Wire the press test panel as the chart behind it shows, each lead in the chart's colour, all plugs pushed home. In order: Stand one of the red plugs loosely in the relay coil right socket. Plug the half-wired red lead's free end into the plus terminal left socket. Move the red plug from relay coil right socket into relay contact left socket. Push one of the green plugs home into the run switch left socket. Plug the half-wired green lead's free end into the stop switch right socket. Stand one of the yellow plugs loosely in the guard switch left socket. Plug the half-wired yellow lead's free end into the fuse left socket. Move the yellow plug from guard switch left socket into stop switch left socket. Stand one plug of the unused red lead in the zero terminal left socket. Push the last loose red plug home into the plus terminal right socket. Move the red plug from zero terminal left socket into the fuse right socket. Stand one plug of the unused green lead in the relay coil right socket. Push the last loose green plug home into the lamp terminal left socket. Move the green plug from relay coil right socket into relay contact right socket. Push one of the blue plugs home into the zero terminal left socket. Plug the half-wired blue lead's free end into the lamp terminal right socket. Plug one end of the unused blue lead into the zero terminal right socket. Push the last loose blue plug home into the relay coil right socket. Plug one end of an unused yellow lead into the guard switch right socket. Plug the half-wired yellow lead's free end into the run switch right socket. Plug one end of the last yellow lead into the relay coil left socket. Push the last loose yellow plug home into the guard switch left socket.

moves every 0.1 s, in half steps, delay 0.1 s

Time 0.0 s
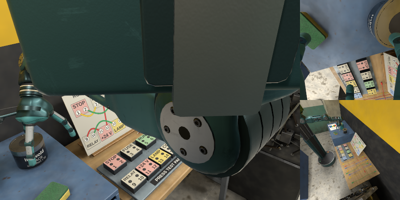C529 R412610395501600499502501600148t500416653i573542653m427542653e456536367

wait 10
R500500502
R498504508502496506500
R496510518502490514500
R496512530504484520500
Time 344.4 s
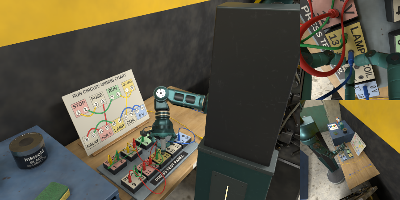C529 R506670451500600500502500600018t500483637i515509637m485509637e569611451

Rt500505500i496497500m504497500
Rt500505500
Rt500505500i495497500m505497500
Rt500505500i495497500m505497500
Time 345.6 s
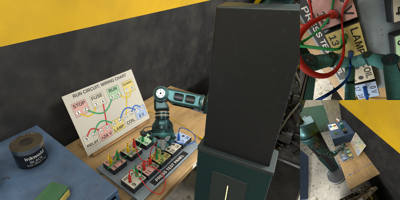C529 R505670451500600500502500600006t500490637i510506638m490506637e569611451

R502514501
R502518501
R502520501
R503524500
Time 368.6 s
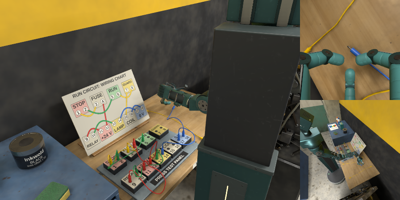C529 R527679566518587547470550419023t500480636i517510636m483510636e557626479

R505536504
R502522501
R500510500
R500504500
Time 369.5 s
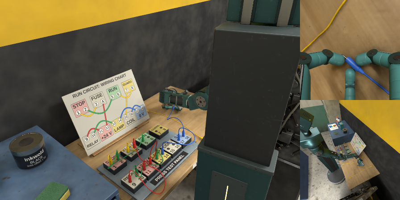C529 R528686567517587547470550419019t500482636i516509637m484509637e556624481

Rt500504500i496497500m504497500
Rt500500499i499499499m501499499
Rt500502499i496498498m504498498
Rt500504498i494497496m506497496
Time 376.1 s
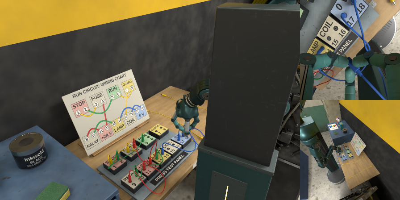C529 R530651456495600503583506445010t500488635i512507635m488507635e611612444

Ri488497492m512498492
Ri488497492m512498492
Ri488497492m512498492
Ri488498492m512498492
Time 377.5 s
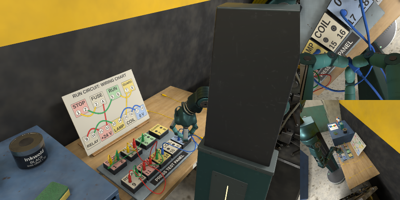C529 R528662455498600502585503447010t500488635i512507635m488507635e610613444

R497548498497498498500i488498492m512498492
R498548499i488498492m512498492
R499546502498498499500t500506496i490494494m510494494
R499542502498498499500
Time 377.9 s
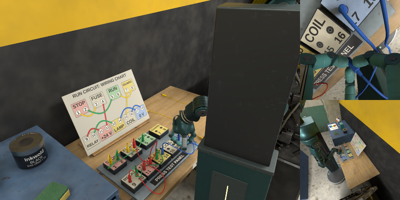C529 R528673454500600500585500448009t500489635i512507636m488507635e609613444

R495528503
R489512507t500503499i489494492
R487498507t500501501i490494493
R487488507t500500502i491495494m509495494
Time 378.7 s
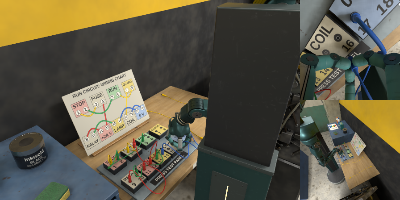C529 R523674457500600500586500448008t500492634i512507637m488507637e605614443

R487498510i498499499
hold
Ri497498498m503498498
Ri496498498
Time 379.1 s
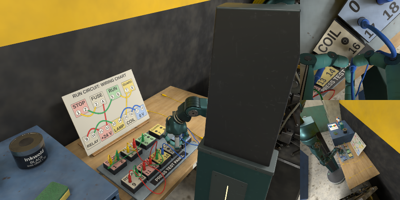C529 R521674459500600500586500448011t500488636i513507637m487507638e602614443

R500500500m504498498
hold
Ri495497497m505497497
R501500498
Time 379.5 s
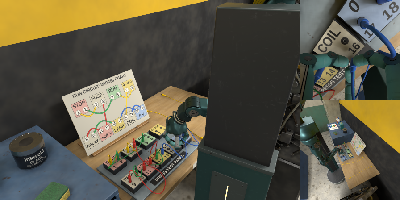C529 R521674459500600500586500448011t500488636i513507638m487507638e602614443

hold
Rm506497496
R501498498t500502500i497498497m504498497
R505492497t500504500i498499498m502499498
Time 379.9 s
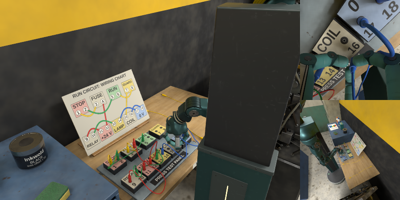C529 R521673458500600500586500448011t500488636i513507637m487507638e602614443

R508484496t500504500i499499499m502499499
R503478502500502500500t500504500m501499499
R497478513500506500500t500504500
R490486528500514500500t500504500
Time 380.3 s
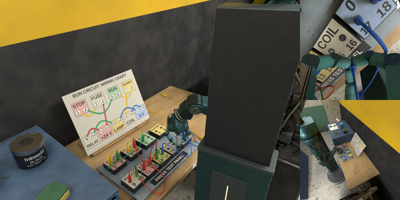C529 R522670458500600500585500447008t500493636i513507637m487507637e603614443

R485496539501520498500t500501499i497498498m504498498
R485502539501520498500t500504497i492495495m508495495
R487500533500516500500t500506495i488493492m512493492
R494500518500510500500t500507495i488493491m513493491
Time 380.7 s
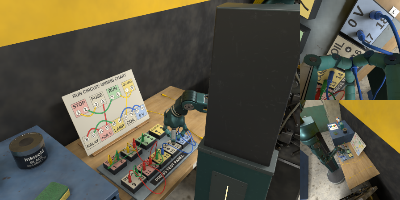C529 R519669467500600500576500435006t500495636i513507637m487507637e597614443

hold
hold
hold
hold
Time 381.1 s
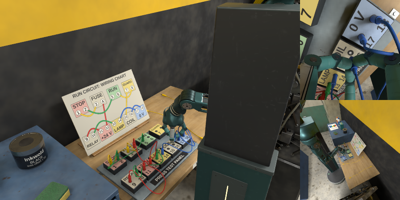C529 R518669467500600500575500434006t500495636i513507637m487507638e596614443

hold
hold
hold
R498504503495500493500
R495508506487500487500
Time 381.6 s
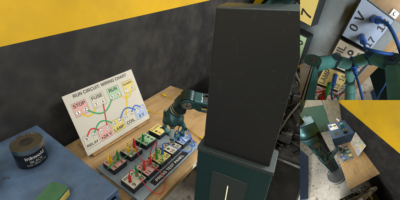C529 R519669467501600500575499434006t500495636i513507637m487507638e596614443

R494508508484500485500
R495508506487500484500
R496508502492500491500
R498508496
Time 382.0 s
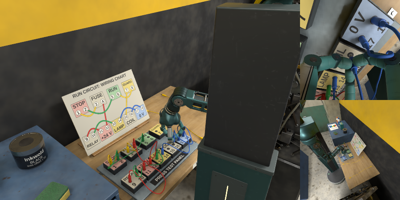C529 R517671468512599489574484435006t500495636i513507637m487507638e587614445

R501506496
R501506496
R501508498
R500510500
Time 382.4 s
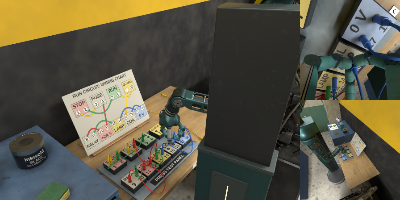C529 R518672468512599489574484435006t500495636i513507637m488507638e588614445

R502512501
R500512500
hold
hold
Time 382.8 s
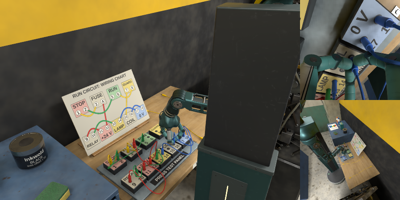C529 R517674468512599489574484435006t500495635i513508638m488507637e587614445

hold
hold
hold
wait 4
Rt500503497i489494492m510494492
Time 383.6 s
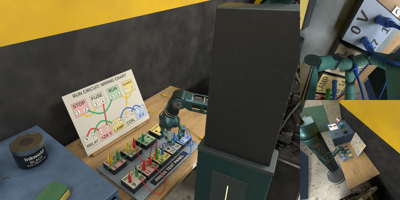C529 R517674468512599489574484435006t500495635i513508638m488507637e587614445

Rt500496499i495497495m504498495
Rt500489501i500500498m499501498
Rt500488502i502501499m497502499
hold
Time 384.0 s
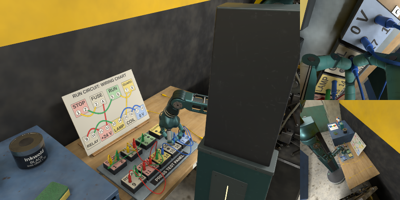C529 R518674468512599489574484435011t500488635i513508636m487507636e588614445

Ri502501500
hold
hold
R503498500505500504500
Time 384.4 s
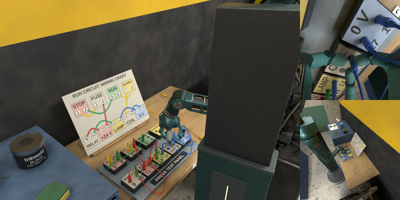C529 R517674468512599489574484435018t500483636i515509636m485509636e588614445

R505494497510498510500
R507492495513498516500
R507492495515500517500
R504486495511500512500
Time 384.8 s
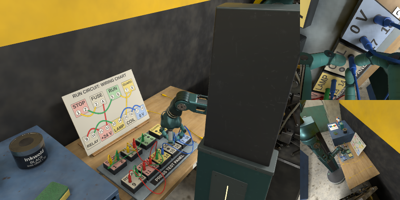C529 R518673467504600497576495435018t500483636i515509636m485509636e595614443

R502480497
R501484498i499500500
R500492500
R500498500
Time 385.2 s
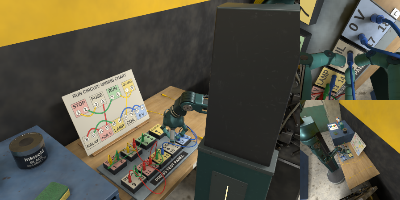C529 R519670467500600500576500435018t500483636i515509636m485509636e597614443

Rt500501500i499499500m501500500
Rt500505500i496498500m504498500
hold
Rt500505500i496498500m504498500
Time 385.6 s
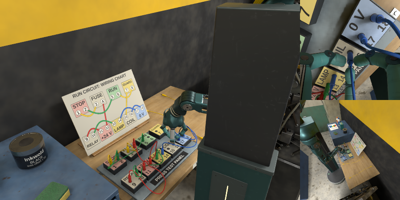C529 R519670467500600500576500435013t500486636i512507636m487508636e597614443

Rt500504500i496498500m504498500
Rt500504500i496498500m504498500
Rt500499500i501500500m504498500
Rt500502498i497498498m502499498
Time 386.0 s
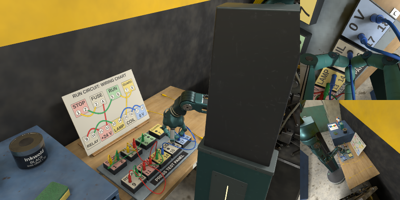C529 R519670467500600500576500435006t500489637i510506637m490506637e597614443

Rt500505496i494497496m505497496
R500506500
R500510500t500506497i494496496m505497496
R503516500i493496496m506497496
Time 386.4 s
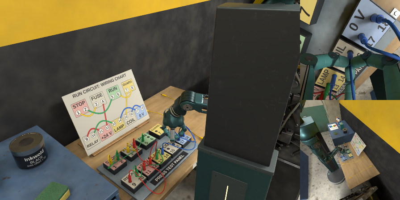C529 R518670467500600501576501435004t500489637i509505636m492505636e597614443

R503522500t500507496i492496496m507496496
R503524500t500508495i492495495m507496495
R500524500i491495495m508495495
R501524498t500509494i490495494m509495494
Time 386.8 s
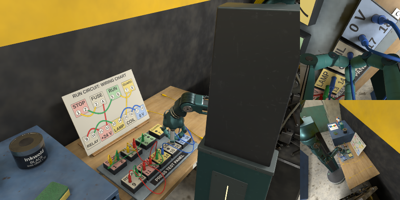C529 R518672467499600501576501435004t500489637i509505635m491505635e597614443

R501524498
Ri489494494m510494494
Rt500510494i489493494
Ri488493493m511494493
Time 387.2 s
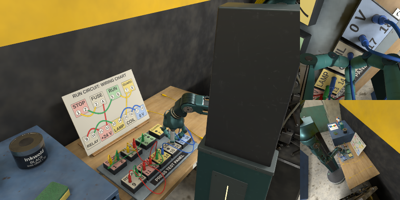C529 R518672467499600501576502435005t500489636i509505634m491505634e597614443

R501514498498500499500t500508495i491495495m508495495
R500504500t500499498i499500499m500500499
R500496500500500500500t500492500i507504502m492504502
R500490500t500495500i505503502m495503502
R494472498t500495501i507504502m494504502
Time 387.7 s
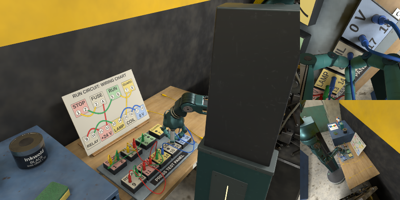C529 R518671467499600501576502435012t500485636i512507635m488507635e598614443

R486452499t500499500i503502501m498501501
R480426499498512493500t500496500i505503500m497502500
R476406501496530486500t500497500i503502500
R504412514493546479500i501501500m498501500
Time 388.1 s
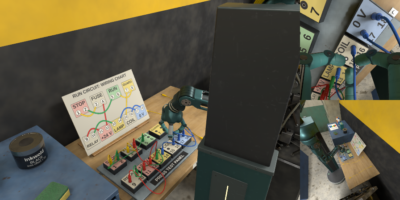C529 R515658467501600500572499430022t500481636i517510636m484509636e588615445

R549436531490556474500
R585470544490562471500
R604500552490564471500
R609522556491564470500
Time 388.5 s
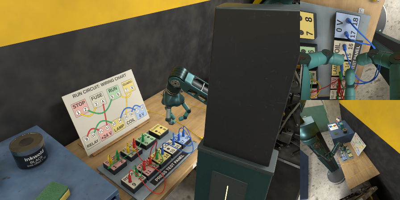C529 R527647474517598489535484408024t500480636i518510636m483510636e582614447

R606538556491562470500
R588562550492562471500
R567586538492560471500
R547588527494552475500
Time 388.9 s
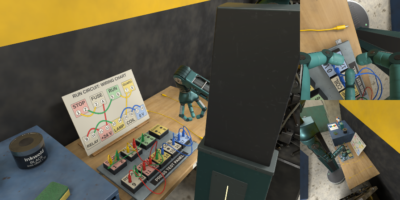C529 R548658485528591471485474405024t500480636i518510636m483510636e583614450

R530576516495542481500
R515550507497526488500
R505520504
hold
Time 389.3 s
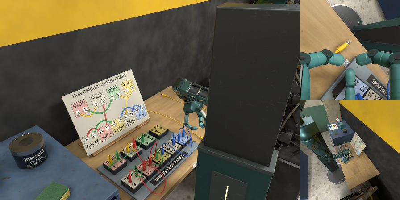C529 R554671487530586459457474414024t500480636i518510636m483510636e580613454

hold
R510516490
R520536485502500501500
R522548485
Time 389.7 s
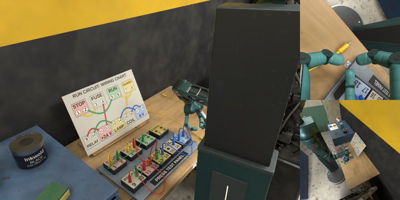C529 R555674486530587460457475413024t500480636i518510636m483510636e582614452

R521552486
R513546493
R504534498
R500520500
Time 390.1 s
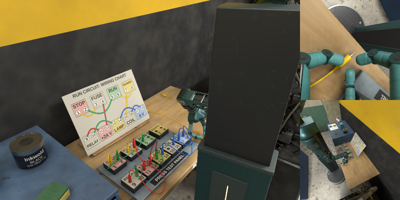C529 R559683484530587460457475413024t500480636i518510636m483510636e584614451

R500512500
hold
hold
Rm497501502
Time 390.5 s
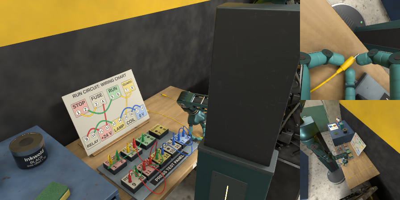C529 R559686484529587460457475413023t500480636i518510636m484509635e583614451

Rt500503500i498499500m500500501
Rt500505500i496498500m503499501
Rt500505500i496498500
Rt500504500i496498500m503498501
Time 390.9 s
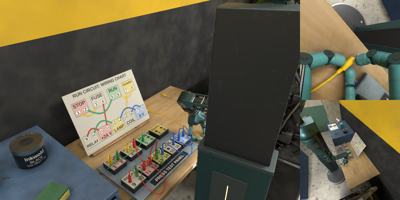C529 R559686484529587460457475413016t500484636i515509636m487508636e583614451

Rt500500499i498499499m501500500
Rt500502498i496498497m503498498
Rm504498497
R500494500t500502499m503498498
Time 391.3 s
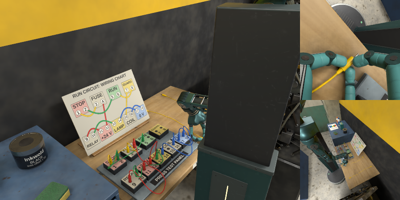C529 R559686484530587460457475413012t500485635i512507635m488507636e583614451

R500486500t500502500i500500501m502499499
R500478500i500500501
R500472500
R500466500t500502499i499499500m503498498
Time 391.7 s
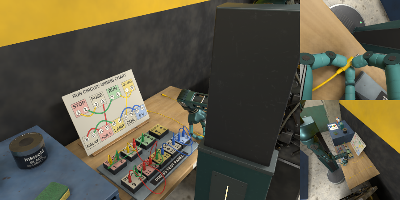C529 R559682484530587461457475413011t500485636i511506635m488507636e584614450

R500464500
R500478500
Rt500503499m504498498
R500500500t500503498i499499499m505497497
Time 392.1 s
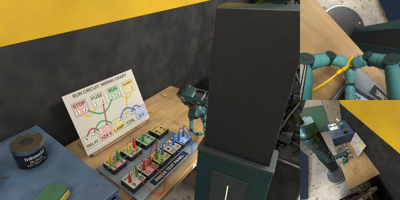C529 R559677484530587461457475413010t500485636i510506634m488507636e585614450

Rt500504498i498499499
hold
R503496502m506496496
R514478511503502500500m506496496
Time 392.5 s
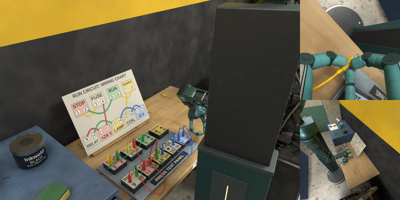C529 R559677484530587460457475413009t500486636i509505634m488507636e585614450

R528458522506502499500i500500501m505496496
R544440532511504499500t500503498i501501501m505497496
R553426539517506498500
R556418542518506496500i502501501m504497497
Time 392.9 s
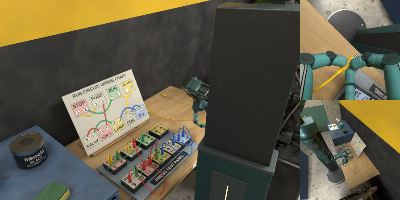C529 R567664491529590467454483413009t500486637i509505634m488507636e588614447

R558416543518506496500m504497496
R559416544520506498500i500500501m505496496
R559416544520506498500t500504497i499499499m506496495
R559416544519506495500t500505497i498499499m506495495
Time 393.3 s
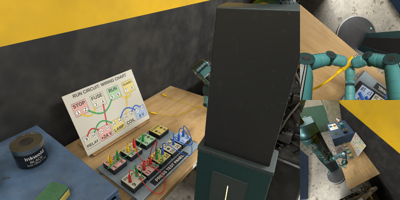C529 R580646501528594479450496414010t500486637i510506635m488507636e590614447

R558416546519506495500m506495495
R556416545518506496500m506495495
R556420542518506496500t500504497m506495495
R548430536517506498500i500500501m506495495
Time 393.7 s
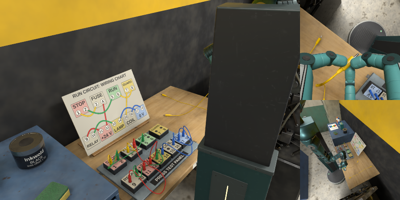C529 R593628512529595491446509416009t500486637i509505634m488507636e587614454

R533446529514504498500m505496495
R493480509507498501500i501500501m505496495
R449510487505492504500t500503498i502501501m504496496
R420528472502488507500i502501502m504496497
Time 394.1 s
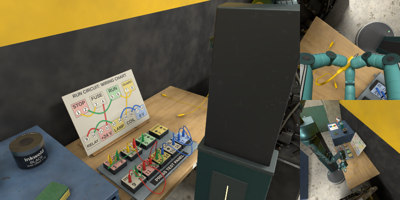C529 R592622514528596498446514417009t500486636i509505634m488507636e586614456

R404534467503484510500m504496496
R396536466501482511500i499500500m505496495
R396538466500484513500t500504497m505495495
R396538466500484513500i498499498m506495495
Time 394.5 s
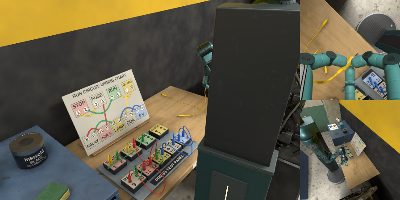C529 R570630507521598503456512411010t500486636i510506635m488507636e586614450

R395538468500486513500m506495495
R395538468498486512500t500505497i498499499m506495495
R394538467497486510500m507494494
R394538467497486510500t500506496m507494494
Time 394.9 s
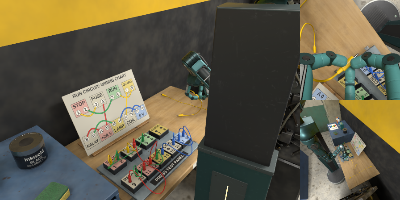C529 R550637500514599504465509407009t500486636i509505634m488507636e584614450

R395538468496488512500m507494494
R398542468496488512500t500505496m507494494
R404550470497488510500t500505497i500500501m506494495
R423570475497488510500m506494495
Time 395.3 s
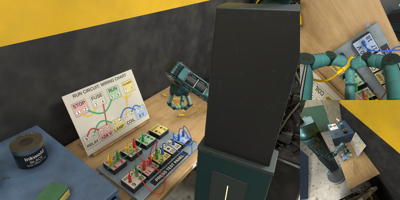C529 R527646493507600503473505404009t500486636i509505634m488507636e577613451

R444590481497490510500m506494495
R473600489495492509500i501500501m506494495
R494598495497494508500t500504497i502501501m505495495
R501584498m505495495
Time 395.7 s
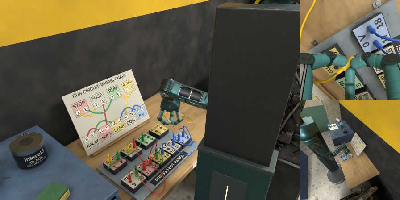C529 R517666489502600501480501402009t500486636i509505634m488507636e575613450

R504560498i502501502m505495496
R507532495499500502500i500500501m505495495
R509510492m506495495
R512494489t500503498i501500501m505495496
